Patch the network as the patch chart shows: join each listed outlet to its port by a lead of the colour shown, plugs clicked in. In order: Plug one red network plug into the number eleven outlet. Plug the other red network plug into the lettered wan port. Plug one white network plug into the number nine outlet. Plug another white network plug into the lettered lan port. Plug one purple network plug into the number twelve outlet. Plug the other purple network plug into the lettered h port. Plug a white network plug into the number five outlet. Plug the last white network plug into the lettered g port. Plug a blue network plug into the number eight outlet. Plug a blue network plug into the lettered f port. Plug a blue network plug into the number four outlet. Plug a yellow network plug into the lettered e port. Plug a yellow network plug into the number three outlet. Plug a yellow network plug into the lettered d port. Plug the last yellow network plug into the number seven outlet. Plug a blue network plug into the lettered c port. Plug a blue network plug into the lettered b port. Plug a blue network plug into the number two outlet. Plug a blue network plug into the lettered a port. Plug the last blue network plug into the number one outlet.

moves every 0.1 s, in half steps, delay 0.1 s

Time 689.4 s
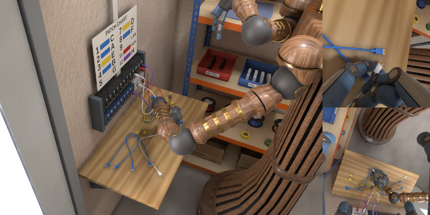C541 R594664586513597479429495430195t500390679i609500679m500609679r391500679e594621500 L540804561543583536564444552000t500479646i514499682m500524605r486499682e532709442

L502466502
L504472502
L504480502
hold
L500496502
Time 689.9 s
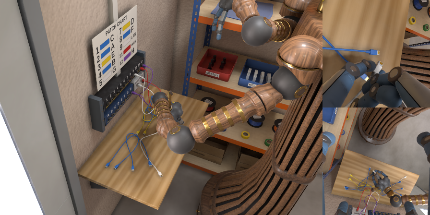C541 R595664586513597479429495430195t500390679i609500679m500609679r391500679e594621500 L540797562543583535564444552000t500479646i514499682m500525604r486499682e530705440

hold
hold
L498490502500498500500
L492480505
L485470507496494498500e493490507
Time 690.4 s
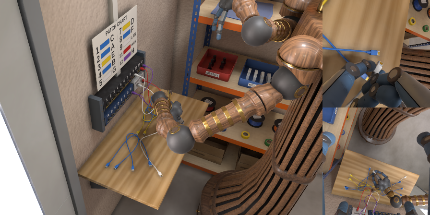C541 R595664586513597480429495430195t500390679i609500679m500609679r391500679e594621500 L539796562543583536564444553000t500479646i514499682m500524605r486499682e530705440

L479460510494488497500
L476448506492482495500
L474438500492478495500
L479434490491472493500
L484434481493468491500
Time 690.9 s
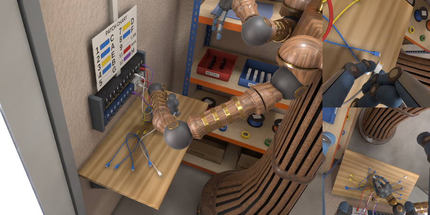C541 R594664586513597479429495430195t500390679i609500679m500609679r391500679e594621500 L532782563541584537552446566000t500479646i514499682m500524605r486499682e526698439

L488436473497466490500
L491436467501466492500
L495436464502466496500
L495438466502466498500e524480432
L495442470502466500500
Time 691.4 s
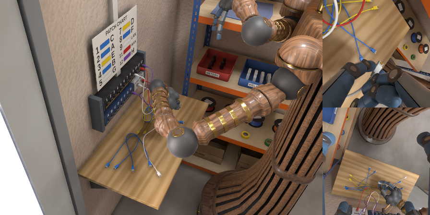C541 R595664586513597479429495430195t500390679i609500679m500609679r391500679e594621500 L529766555533582547526444579000t500479646i514499682m500524605r486499682e529690423

L495444470500464502500
L498446472501466506500
L498448476503466508500
L498450480501466508500
L499450484499466510500e516486473
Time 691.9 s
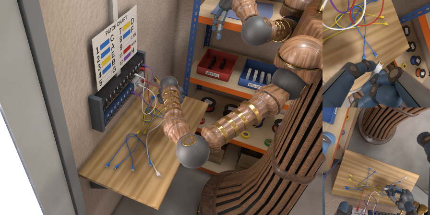C541 R595664586513597479429495430195t500390679i609500679m500609679r391500679e594621500 L526750547510582557499443582000t500479646i514499682m500524605r486499682e536681406

L497450492499466512500
L494450499499466512500
L494452503497466510500
L494452505497466510500
L494452505495466510500
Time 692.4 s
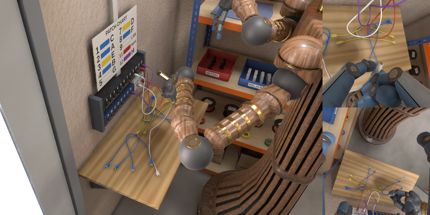C541 R595664586513597480429495430195t500390679i609500679m500609679r391500679e594621500 L523736545483582554478443579000t500479646i514499682m500524605r486499682e537679403

L494452505495466510500
L495450507495464510500
L493448507493464509500
L491446507493464509500
L493446507495464507500
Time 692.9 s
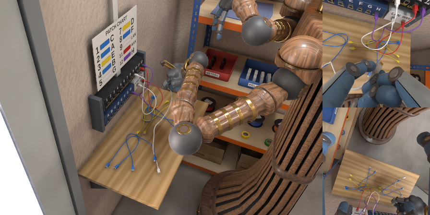C541 R595664586513597480429495430195t500390679i609500679m500609679r391500679e594621500 L519722545459582541457444571000t500479646i514499682m500524605r486499682e529675414

L493446507496464504500
L489444507496464502500
L489442507498464500500
L489440507500466500500e474436550
L486440505504466502500e481402538
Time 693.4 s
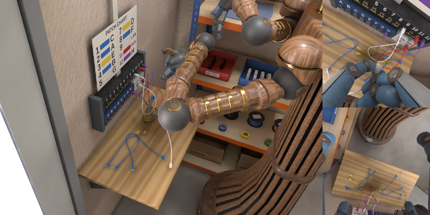C541 R595664586513597480429495430195t500390679i609500679m500609679r391500679e594621500 L515707546447581523437443553000t500479646i514499682m500524605r486499682e520666431

L486438505508466501500e490392525
L488440503512468503500e499394516
L490444503514470505500e505412514
L488446503512474505500e507430511
L486452503512478503500e508442503
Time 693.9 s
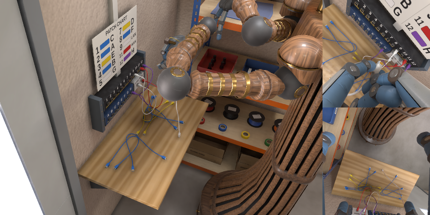C541 R595665586513597480429495430195t500390679i609500679m500609679r391500679e594621500 L510691546439578514426437525000t500479646i514499682m500524605r486499682e518639439

L488474503510484503500e506466499
L492502503506490503500
L494534503
L496560500
L493574495
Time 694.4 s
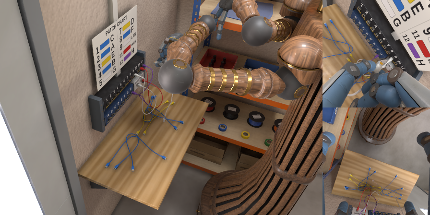C541 R595664586513597480429495430195t500390679i609500679m500609679r391500679e594621500 L507689546435575512426434513000t500479646i514499682m500524605r486499682e519633440

L491580487
L482578479
L474574476
L464568477
L454564482e509534467
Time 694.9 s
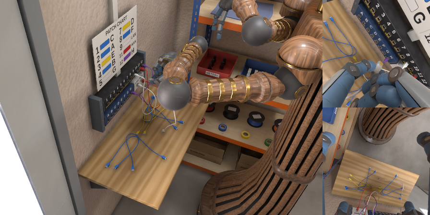C541 R595664586513597479429495430195t500390679i609500679m500609679r391500679e594621500 L500713541435575512426434513000t500479646i514499682m500524605r486499682e518646435

L447558495e504530482
L444550507e500530496
L443540519e497524510
L444536525e495526514
L446522525e495518514
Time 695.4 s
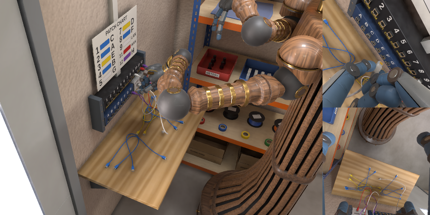C541 R595665586513597480429495430195t500390679i609500679m500609679r391500679e594621500 L484728542436576512426434513000t500479646i514499682m500524605r486499682e519654432

L452514524e494512519
L462508519e495510516
L471500515e497508512
L481498512e499502506
L491502509e498504504
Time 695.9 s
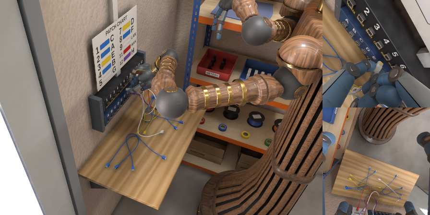C541 R595664586513597480429495430195t500390679i609500679m500609679r391500679e595621500 L472731547436576512426434513000t500479646i514499682m500524605r486499682e518657436

L494498505
hold
hold
hold
hold
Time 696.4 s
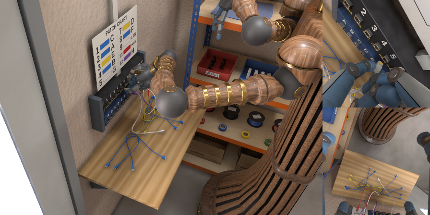C541 R595664586513597480429495430195t500390679i609500679m500609679r391500679e594621500 L470732548435575513426434513000t500479646i514499682m500524605r486499682e517657437

hold
hold
hold
hold
hold
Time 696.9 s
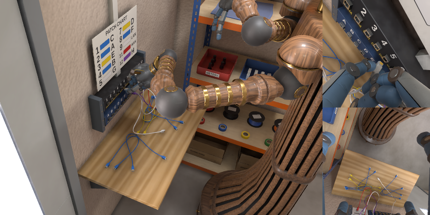C541 R595664586513597479429495430195t500390679i609500679m500609679r391500679e594621500 L471732548435575513426434513000t500479646i514499682m500524605r486499682e517657437

L498498504500498498500
L495500507
L493500507500498498500
L493498507500498498500
L496498504
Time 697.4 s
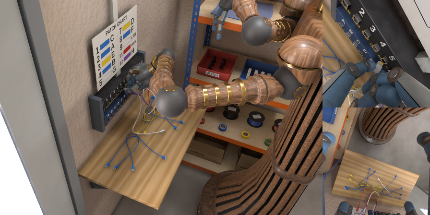C541 R595664586513597480429495430195t500390679i609500679m500609679r391500679e594621500 L469732549437576511424436512000t500479646i514499682m500524605r486499682e517657439

L502498502
hold
hold
L502498502
L500498502500502500500
L500498502
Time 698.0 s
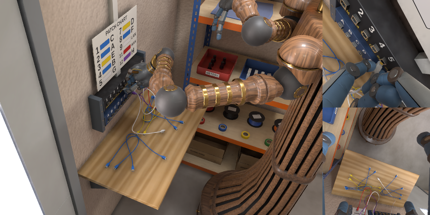C541 R595664586513597480429495430195t500390679i609500679m500609679r391500679e594621500 L468732549437577511424436512000t500479646i514499682m500524605r486499682e517657439

L500498502
L502498504
L505498506
L505498508
hold
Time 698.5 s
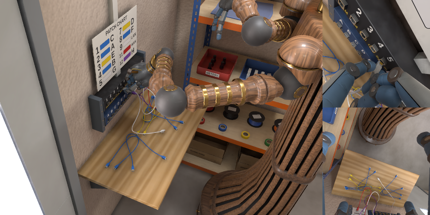C541 R595664586513597480429495430195t500390679i609500679m500609679r391500679e594621500 L468732549437577512424436512000t500479646i514499682m500524605r486498682e517657439

L502498504500504500500
L500498500500510500500
L496498496500518500500
L493498495500522500500
L492498495500524500500
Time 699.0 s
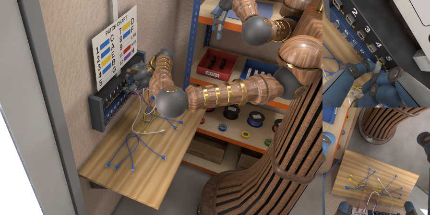C541 R595664586513597479429495430195t500390679i609500679m500609679r391500679e594621500 L468732550438577515425436516000t500479646i514497682m500524605r486498682e518657436

L490498495502522500500
L494498499502514500500
hold
hold
L498500504500500502500
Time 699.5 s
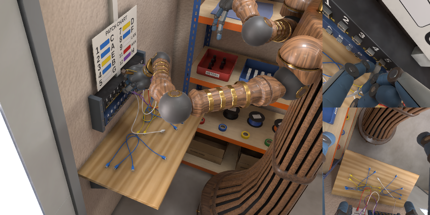C541 R595664586513597480429495430195t500390679i609500679m500609679r391500679e594621500 L466732548442577526428436529000t500479646i514496681m500524605r486496682e520655430

hold
hold
hold
L500502502
L504502500
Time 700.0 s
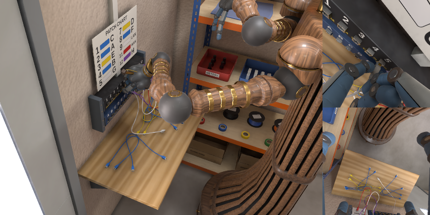C541 R595664586513597480429495430195t500390679i609500679m500609679r391500679e594621500 L466732548441577526429436529000t500479646i514496681m500524605r486495682e520656430

L506502499e500498500
L508500499
L508498499
hold
hold
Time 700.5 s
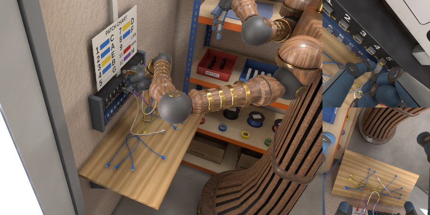C541 R594664586513597479429495430195t500390679i609500679m500609679r391500679e594621500 L467732548441577526429436529000t500479646i514499682m500524605r486499682e520655429

L504498500
hold
hold
hold
L505496506495486492500
L505494508493472485500
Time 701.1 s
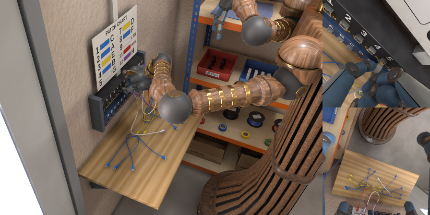C541 R595664586513597479429495430195t500390679i609500679m500609679r391500679e594621500 L467732548441577526429436529000t500479646i514500682m500524605r486499682e520655429

L505494512495470484500
L503494512497474488500
L503496506497484488500
L500494502497494488500
L498494500
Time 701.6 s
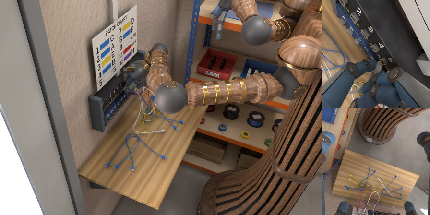C541 R594665586513597479429495430195t500390679i609500679m500609679r391500679e594621500 L468732549448585510416447513000t500479646i514499682m500524604r486499682e517654440

hold
L502498504
L502496504
L502496504500500502500
L504496504500500504500
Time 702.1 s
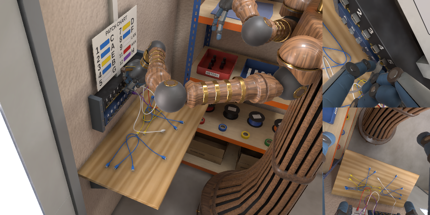C541 R595664586513597480429495430195t500390679i609500679m500609679r391500679e594621500 L467731549450586509415449513000t500479646i514499682m500524605r486499682e516653441

L504498504501500506500
L506500503501502506500
L506502503501504508500
L506502503503506510500
L504500502503510508500
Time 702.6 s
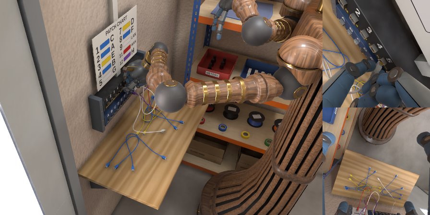C541 R595664586513597480429495430195t500390679i609500679m500609679r391500679e594621500 L468731549446583510418445514000t500479646i514499682m500524604r486499682e516654441

L502500498501514506500
L500500496501516506500
L498500496503516506500e508498473
L498500496502514502500
L496498498500512500500
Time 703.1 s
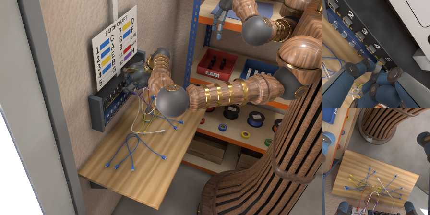C541 R595664586513597479429495430195t500390679i609500679m500609679r391500679e594621500 L467732549442580519424439523000t500479646i514498681m500524605r486498682e518654435

L494498501500508500500
L494498501500506500500
L496500500
hold
hold
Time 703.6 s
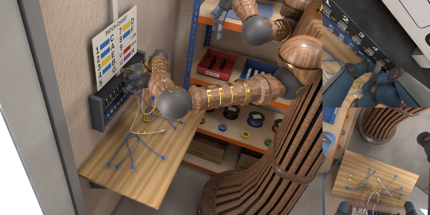C541 R595664586513597479429495430195t500390679i609500679m500609679r391500679e594621500 L466732549444580523426439529000t500479646i514497681m500524604r486497682e519653432

hold
L496498502
L494498503
L490498503
L488498505
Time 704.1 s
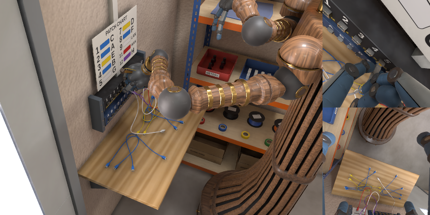C541 R595664586513597480429495430195t500390679i609500679m500609679r391500679e594621500 L466731549444580523426440529000t500479646i513496681m500524605r486496682e519653432

hold
L494500503
L498502500
L502502500
hold
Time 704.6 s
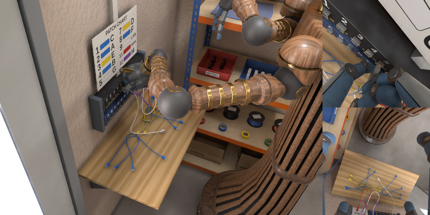C541 R595664586513597480429495430195t500390679i609500679m500609679r391500679e594621500 L466731549444580523426440529000t500479646i513495681m500524604r486495682e519653432

hold
hold
Lt500495496i505500501r492507501
Lt500495493i507500501r492511501
Li508500501r492513500
Li505501500r492505500
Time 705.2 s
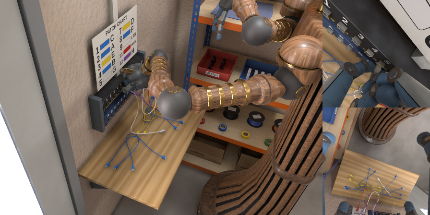C541 R595664586513597480429495430195t500390679i609500679m500609679r391500679e594621500 L465732549444580523426439529000t500479647i516496681m500524605r482502682e519653432

Li500501499r492499500
Lt500495494i497501499r492494500
Lt500495495r492491500
Lt500495495r499491498
Lt500495496i500501499r505499498
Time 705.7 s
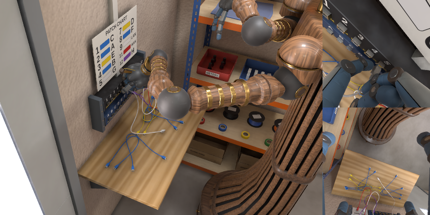C541 R595664586513597480429495430195t500390679i609500679m500609679r391500679e594621500 L465732549444580523426439529000t500479646i518497681m500524604r473499681e519653432

Li501502499r507503499
Lt500495496i502502499r506505499
Li502502499
hold
Lt500495494
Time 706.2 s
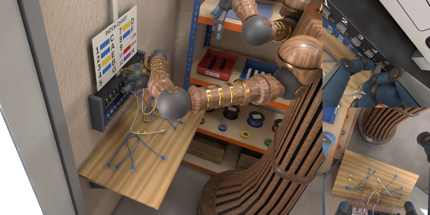C541 R595664586513597480429495430195t500390679i609500679m500609679r391500679e594621500 L465732549444580523426439529000t500479650i519499680m500525604r479500679e519653432

Lt500495492
hold
L506498499t500495492
L512496497t500495493
L518498496498502498500
L520500496496502496500t500495494
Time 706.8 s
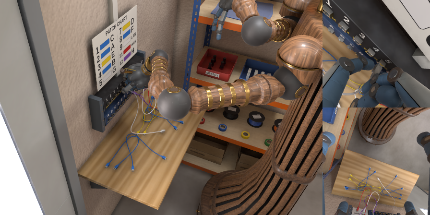C541 R594664586513597479429495430195t500390679i609500679m500609679r391500679e594621500 L467732548444580523426440529000t500479647i519500679m500524604r480500679e519653431

L516500497498502496500t500495495
L510502499498502496500t500495495
L506502499498502498500t500495496
L504498502t500495495
Lt500495492
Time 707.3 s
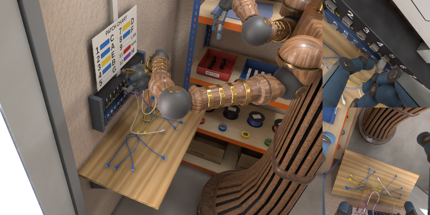C541 R594664586513597479429495430195t500390679i609500679m500609679r391500679e594621500 L469732547447582522425442532000t500479649i519500679m500524605r480500679e519652431

Lt500495492
Lt500495492i492500499r508500499
Lt500495493
Li492500499r508500499
Lt500495494i491500496r509500497
Lt500495495i492500497r509500497
